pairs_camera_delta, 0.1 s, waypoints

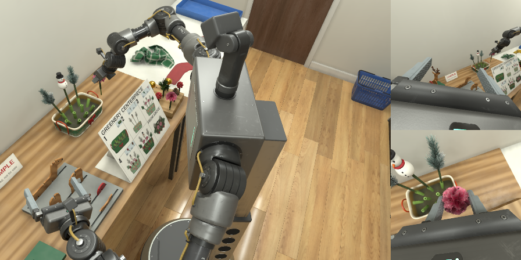R -477 -261 1619, -57 25 78, 52 -63 58, 54. L -379 154 864, -62 -58 53, 72 -14 68, 110. Base. Camera 1295, 14 -68 -72

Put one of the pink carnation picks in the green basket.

R: position x=-42 y=+29 z=-34 rotation rx=+0.2 ry=-0.5 rz=-1.0 grip=-6 | L: position x=-1 y=+0 z=+0 | base forward=+0 left=+0 turn_left=+0.0
